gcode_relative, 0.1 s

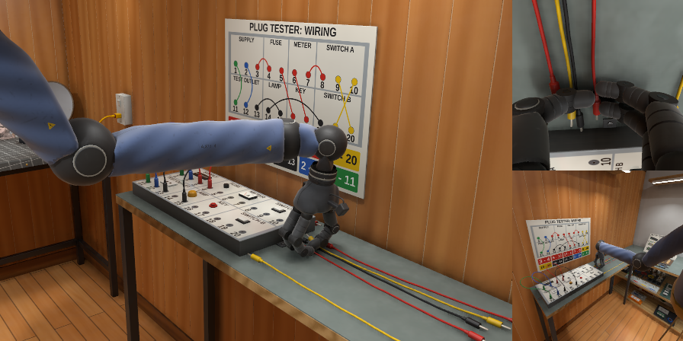R 902 -236 4, -7 13 -99, -99 -9 6, 2, tips 0 -15 159, 15 6 160, -15 13 160. Base. Camera 244 -1148 546, 47 83 -30, 87 -49 1

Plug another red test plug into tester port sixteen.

G91 G1 X0.0 Y0.0 Z4.0 A0.0 B0.0 C0.0 S0.0
